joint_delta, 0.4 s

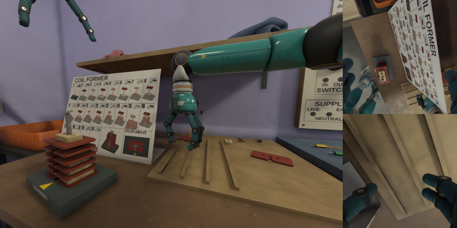R joints 112 47 -73 92 -87 89 24, 526 -57 64, -3 2 -100, -70 -71 1, 64, tips 0 -41 146, 12 40 146, -12 40 146. L joints 152 72 -88 67 -69 110 -10, 563 292 400, 14 -5 -99, 75 -64 14, 126, tips 0 75 145, 12 -74 147, -12 -74 147. Torso joints 358. Base. Head -3 6. Camera 184 -5 183, 99 -6 -10, -6 -100 0

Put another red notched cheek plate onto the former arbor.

R500483502407488506108501t500500500i500500500m500500500 B500500500 E500501
